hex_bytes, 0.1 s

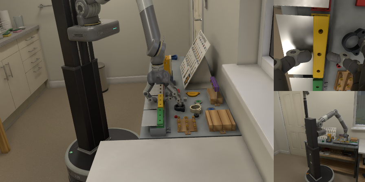R 61 632 1317, 1 100 0, 100 -1 -9, 31, tips 0 -28 157, 30 96 176, 0 26 160, -30 96 176. Base. Camera 1457, -4 39 92, 100 10 0

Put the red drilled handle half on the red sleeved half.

800800800800800800CA58008008008008337E08008008008008197F9800800800
